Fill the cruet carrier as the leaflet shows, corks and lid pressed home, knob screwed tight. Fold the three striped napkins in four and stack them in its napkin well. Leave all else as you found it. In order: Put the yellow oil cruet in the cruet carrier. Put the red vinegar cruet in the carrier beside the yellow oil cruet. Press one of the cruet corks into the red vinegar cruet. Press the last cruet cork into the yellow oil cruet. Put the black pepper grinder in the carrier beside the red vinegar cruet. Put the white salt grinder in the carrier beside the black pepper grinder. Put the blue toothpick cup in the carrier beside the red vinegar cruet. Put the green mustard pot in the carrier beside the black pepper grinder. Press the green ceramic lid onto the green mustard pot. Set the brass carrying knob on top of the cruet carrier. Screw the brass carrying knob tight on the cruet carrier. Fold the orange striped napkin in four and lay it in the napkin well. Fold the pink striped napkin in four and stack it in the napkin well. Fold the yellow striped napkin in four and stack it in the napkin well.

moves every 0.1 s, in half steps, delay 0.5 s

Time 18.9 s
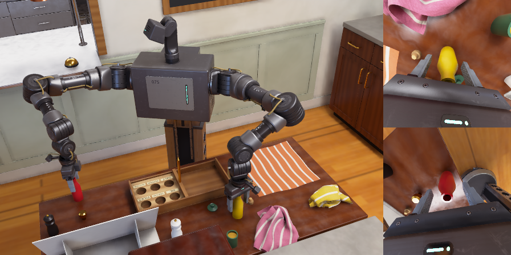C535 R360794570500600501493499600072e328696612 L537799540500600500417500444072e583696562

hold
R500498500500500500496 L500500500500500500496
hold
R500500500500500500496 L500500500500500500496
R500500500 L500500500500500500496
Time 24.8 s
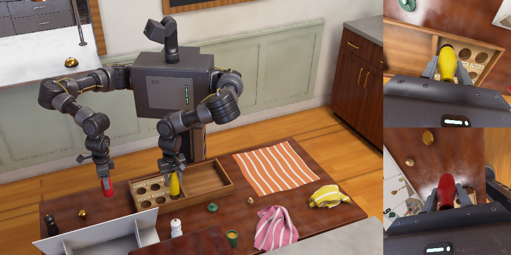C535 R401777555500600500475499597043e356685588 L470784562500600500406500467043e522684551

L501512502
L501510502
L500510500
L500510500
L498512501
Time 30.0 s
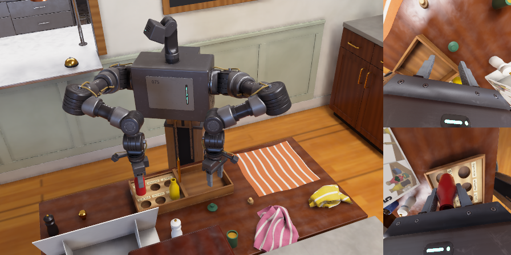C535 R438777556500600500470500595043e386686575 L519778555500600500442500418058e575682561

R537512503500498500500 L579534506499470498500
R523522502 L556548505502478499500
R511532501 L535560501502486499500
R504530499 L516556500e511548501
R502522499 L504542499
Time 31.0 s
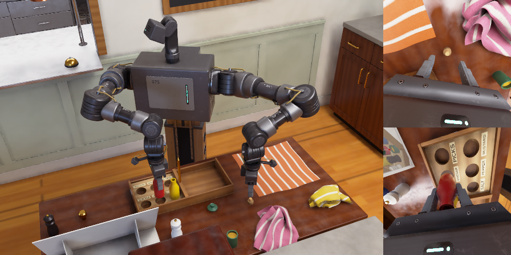C535 R455783556500600500467500594043e401692572 L552796557501600501482501402058e602699576

R498500501
R498504501
R500508503
R500510503
R500510503
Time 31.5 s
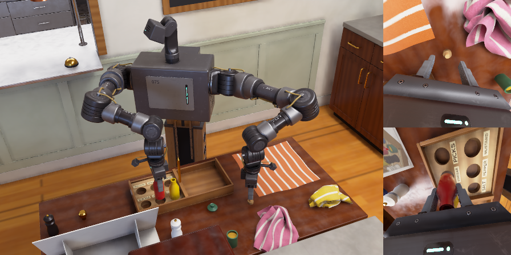C535 R455784556500600500467500594043e401692572 L552798557501600500482501402058e602700576

R498510501
R498510501
R500512503
R500512503
R501512502
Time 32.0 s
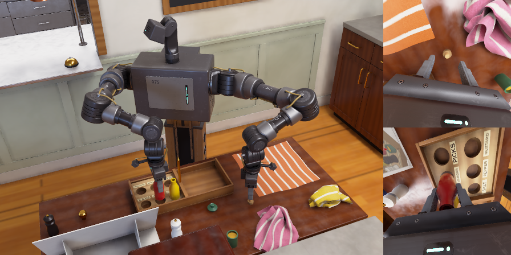C535 R455786557500600500467500594043e401693572 L552797557501600500482501402058e602700576

R500510500
R500510500
R498510501
R498512501e503500500
R498512501e503500500
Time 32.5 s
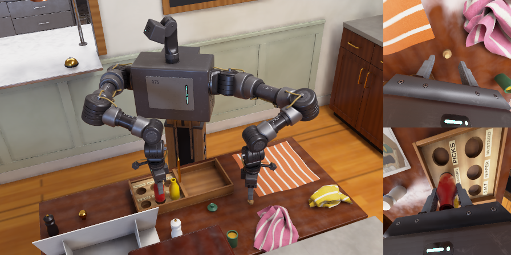C535 R455789557500600500467500594043e401696571 L552797557501600500482501402058e602700576

R500510500
R500510500
R500512500
R500512500 L498500501
R500510500
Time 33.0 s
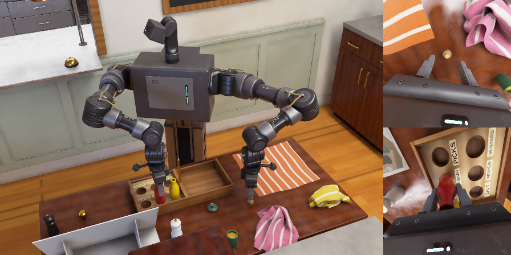C535 R455792557500600500467500594043e402697571 L552798557501600500482501402058e602700576

R500510500
R500510500
R501510502
R501510502
R500498500
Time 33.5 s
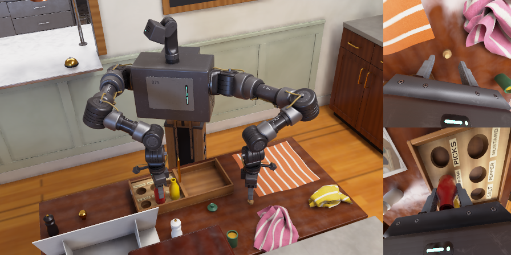C535 R455795557500600500467500594043e402699571 L552798557501600500482501402058e602700576

hold
hold
hold
hold
hold
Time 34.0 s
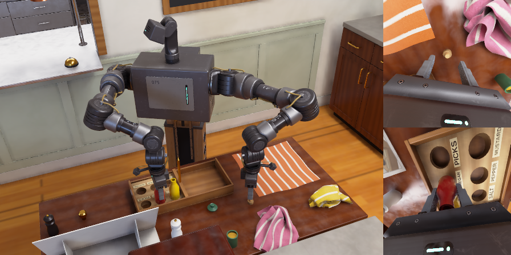C535 R455797557500600500467500594043e403700571 L552797557501600500482500402058e602700576

R500500503500500500515 L500506500500500500496
L500514500
L500526500500500500496
L501534502
L501538502500500500496
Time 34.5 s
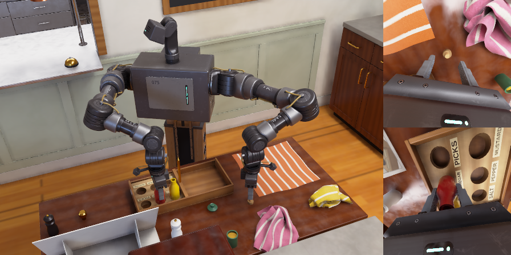C535 R455797557500600500467500594043e402700571 L552798557501600500482501402058e602700576

L500538500e500536497
L498532501500500500496e503536500
L500522500e500526500
R500500500 L501510502500500500496e500510500
hold
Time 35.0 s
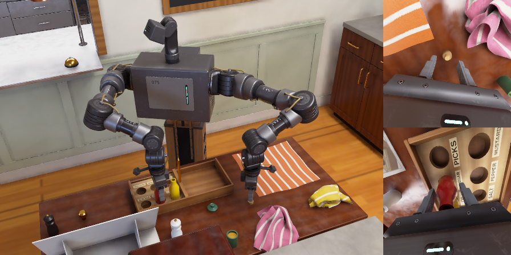C535 R455797557500600500467500594058e402700571 L552803557501600501481501402046e601704575

hold
hold
hold
R500492500 L500500500500500500497
R500484500
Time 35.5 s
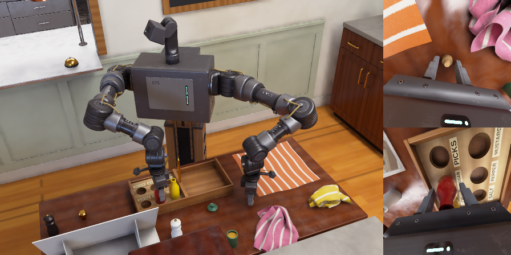C535 R455797557500600500467500594058e402700571 L552808557501600501481501402038e601709575

R500470500 L500500500500500500497
R498460501
R498452501 L498500501500500500497
R500450500
R500448500 L500498500500500500497
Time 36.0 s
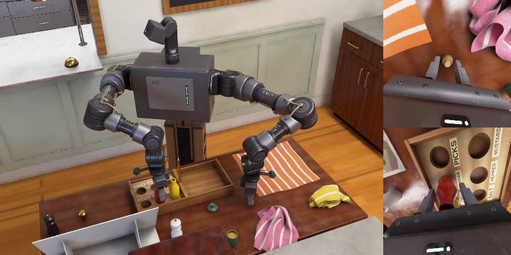C535 R455795557500600500467500594058e402699571 L552809557501600501481501402035e601709575

R500448500 L500498500
R500450500e499458508 L500500500500500500497
R500452500e502450512
R500462500e505454512 L500500500500500500497
R500476500e503466510
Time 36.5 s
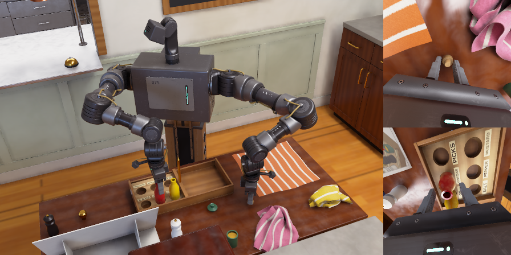C535 R455785557500600500467500594058e401692572 L552809557501600501481501402026e601709574

R498488501 L500500500500500500497
hold
L500500500500500500497
R500500500
L500500500500500500497
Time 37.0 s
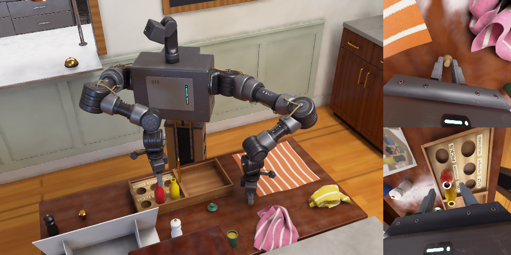C535 R455775557500600500467500594058e401682574 L552808557501600501481501402020e601709574

hold
L500500500500500500497
hold
L498500501500500500497
hold
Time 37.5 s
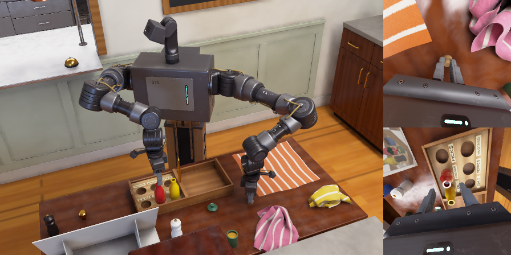C535 R455774557500600500467500594058e401681575 L552808557501600501481501402014e601709575

hold
L500500500
R500498500500500500497 L500498500
R496488498 L500488500
R492474496 L500472500
R485454495499498498497 L500446500
R482442494496496495497 L497426500498500501500
R481446493491492489500 L486420499500500506500
R485460492486488483500 L472424498502500512500e510460515
R489476491481486477500 L452438493505500522500e508472512
R492482491478484474500 L437448491507500530500e508482512
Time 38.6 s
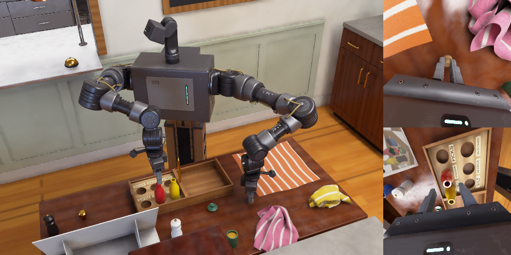C535 R454771556500600500467500594054e400678576 L552805557501600501481501402014e602706576

R492484491480484473500 L428456490507500536500
R494484492480482473497 L426458490505500537500
R494484492478482474497 L423458489507500539500
R495484494478482474500 L423458489507500539500
R494484492478484474500 L423458489507500539500
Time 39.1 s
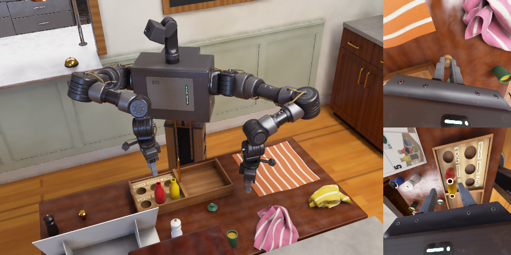C535 R451761555512599490460514591052e385674580 L546788556491600502481500402014e604699579

R494482492478484471500e422532529 L423456489507500539500
R495484494478482471500e421540530 L424456491507500539500
R493484495480482473500 L426456490507500539500
R493482495478482474500 L426454490507498539500
R493482495478482474500 L426454490505498537500
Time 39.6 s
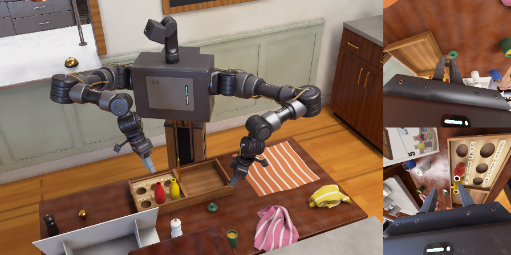C535 R449757553535591476453539579049e365680585 L528778554461592508481500402014e606700581

R495480494477482473500 L427454488505500537500
R493480495478484471500 L427454488505500540500e494518490
R492480496478484471500 L428454490507500539500
R493480498480482473500 L428452490507500539500
R493480498478482474500 L428450490507500539500
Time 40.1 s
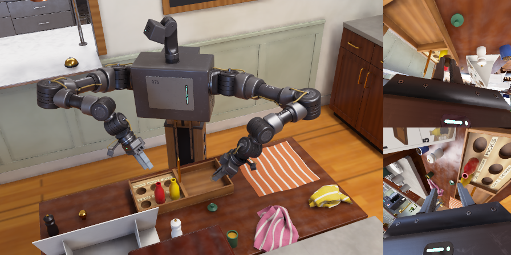C535 R448753551557575467454562563049e348691593 L510767552434574513482501402014e606703580

R492480496478484474500 L430452489507498539500
R492480496477484473500 L430452489507498539500
R492480499478482471500 L430452489507500539500
R492478499478482471500 L430452489505500540500
R490478498478482474500 L432452487505500537500
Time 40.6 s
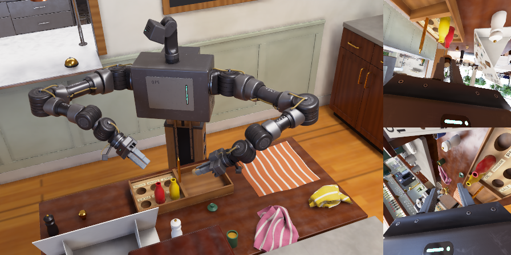C535 R446748550577554465462582544049e336705602 L492756549415550516481500402014e602709576

R490480498478482474500 L430456491506498535500
R489478499477482473500 L427460494505500530500e450540466
R487480500480484473500 L423474502504500523500e446530464
R488482502481486474500 L421484506
R491486502484488482500 L434494509501498504500
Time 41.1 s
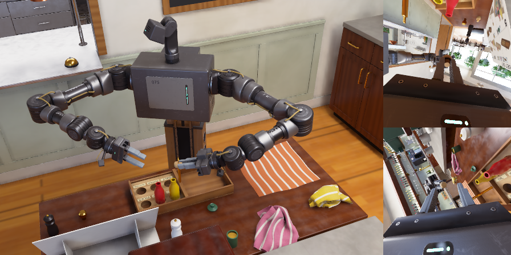C535 R444743550591529470477595523049e330717609 L475745547404520518481500402014e595719570

R496490501488492486500 L456498506
R500492500 L480500504
hold
L501500502
hold
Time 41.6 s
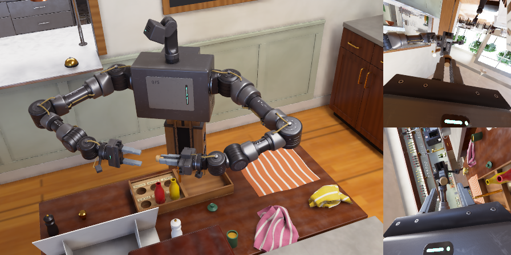C535 R441739550598505479496600503049e329725612 L457738547402501519481500402014e583725562

hold
hold
hold
hold
hold
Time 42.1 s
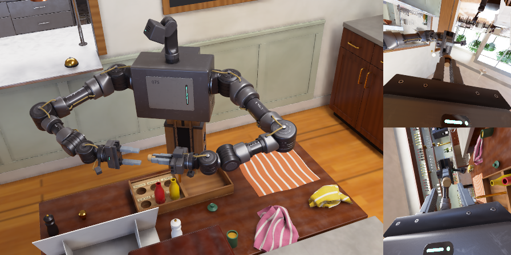C535 R441737550598500481500600499049e330726611 L453737547402501518482500402014e581726561

hold
R504500499500498500497
R510500499
R519500497e510494484
R526500496500500500497
R532498494
R533498496500502500497
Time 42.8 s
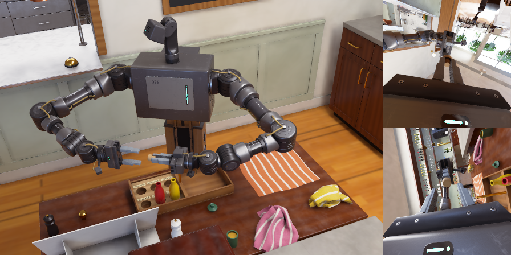C535 R441738550598500482500600500049e330726611 L453737547402501518482500402014e581726561

R533498496
R531500497
R523498496
R516500497
hold
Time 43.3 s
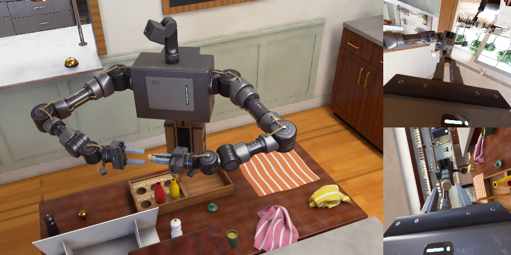C535 R447737549598500482500600500040e333726607 L453737547402501518482500402014e581726561

hold
hold
R498500501500500500493
hold
R500500500
